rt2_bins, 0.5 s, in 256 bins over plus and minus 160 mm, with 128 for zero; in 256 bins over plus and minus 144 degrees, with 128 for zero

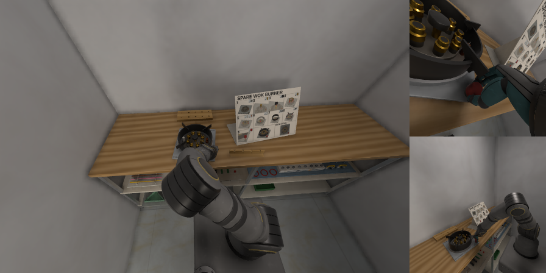R 428 81 30, 4 2 -100, 79 -61 2, 22, tips 12 22 104, 20 57 105, 4 56 104. Base. Camera 14 153 694, 65 -5 -76, -7 -100 0

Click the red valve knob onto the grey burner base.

0 129 128 135 128 128 128 233 127 125 129 128 130 129 128 128 128 128 128 128
